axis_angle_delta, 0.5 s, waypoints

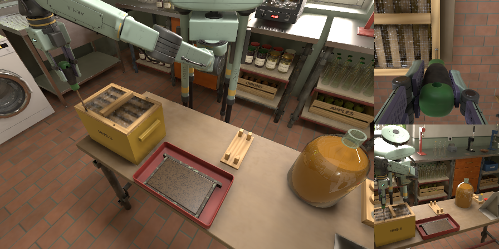R 559 -465 365, 0 0 -100, 90 -44 0, 31. Base. Camera 1078 -5 686, -70 -9 -71, -12 99 -1

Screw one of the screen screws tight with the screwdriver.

position: 0.2 -0.2 -0.2; rotation: 0.00 0.00 -1.00 66.0; gripper: 1.5
base: 0.0 0.0 0.0
